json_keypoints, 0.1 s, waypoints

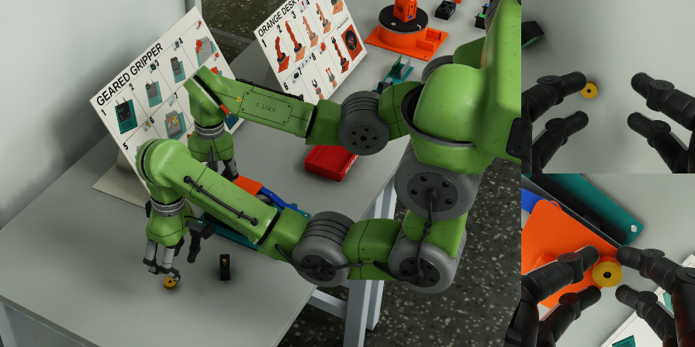R 597 3 944, 1 0 -100, 80 60 0, 12, tips 19 -14 147, 18 14 146, -18 14 146, -18 -14 147. L 531 245 973, 0 0 -100, 1 100 0, 34, tips 19 25 147, 18 -25 147, -18 -24 147, -18 25 146. Base. Camera -109 1068 2130, 36 -65 -67, -88 -48 0
{"right": {"points": [596.4, 3.9, 1064.0, 584.1, -6.2, 944.0, 610.0, 13.0, 944.0], "thumb": [18.8, -14.1, 147.0], "index": [18.4, 14.2, 146.4], "middle": [-18.4, 13.7, 146.5], "ring": [-18.4, -14.3, 146.5]}, "left": {"points": [531.2, 245.2, 1093.4, 531.5, 271.8, 973.3, 530.7, 217.6, 973.5], "thumb": [18.9, 25.2, 146.6], "index": [18.4, -25.0, 146.8], "middle": [-18.4, -24.5, 146.6], "ring": [-18.4, 25.1, 146.4]}, "base": [0.0, 0.0, 0.000]}

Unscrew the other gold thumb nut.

{"right": {"points": [597.3, 4.1, 1062.8, 581.7, 1.3, 942.8, 613.3, 5.3, 942.8], "thumb": [18.8, -14.2, 147.0], "index": [18.4, 14.4, 146.4], "middle": [-18.4, 13.8, 146.4], "ring": [-18.4, -14.3, 147.1]}, "left": {"points": [531.2, 244.4, 1093.3, 530.9, 271.2, 973.2, 530.5, 216.8, 973.4], "thumb": [18.9, 25.5, 146.6], "index": [18.4, -24.8, 146.8], "middle": [-18.4, -24.8, 146.6], "ring": [-18.4, 25.2, 146.7]}, "base": [0.9, 0.2, 0.001]}
